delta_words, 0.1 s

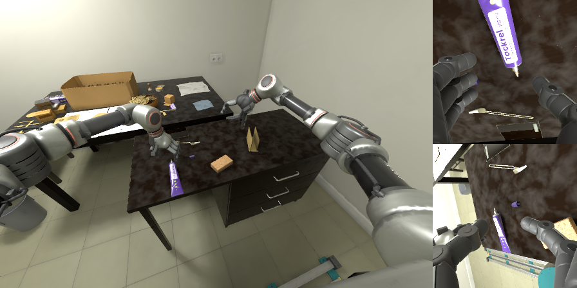R 55 384 660, -71 68 18, 71 70 12, 36, tips 0 -28 145, 23 98 133, 0 26 146, -23 103 129. L -233 519 515, 8 99 12, -99 7 7, 63, tips 0 41 145, 23 -40 147, 0 -40 147, -23 -40 147. Base. Camera 1363, 0 66 75, 100 0 0

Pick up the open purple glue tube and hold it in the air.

R right 0 close 1t500500500i500505495m500500501r500500500 L right 1 down 21 tipnear 1 ccw 13 tipright 3 open 1t500500500i500500500m500499500r500499500 B500500500
